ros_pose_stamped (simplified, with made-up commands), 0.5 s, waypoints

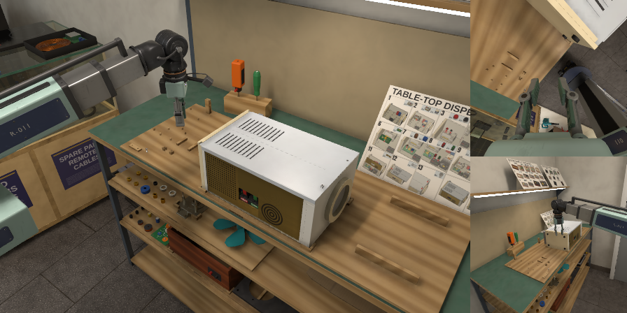R 630 -151 228, 0 -1 -100, -77 -64 1, 35. Base. Camera -33 -926 829, 61 52 -60, 63 -77 -2
pose: {position: {x: 0.6300, y: -0.1506, z: 0.2284}, orientation: {x: 0.906, y: -0.424, z: 0.001, w: 0.004}}
gripper: {position: 0.0354}
base: {forward: 0.0000, left: 0.0000, turn_left: 0.000}

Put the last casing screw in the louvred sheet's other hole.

pose: {position: {x: 0.6232, y: 0.0060, z: 0.1785}, orientation: {x: 0.918, y: -0.397, z: 0.001, w: -0.001}}
base: {forward: 0.0001, left: 0.0000, turn_left: 0.000}
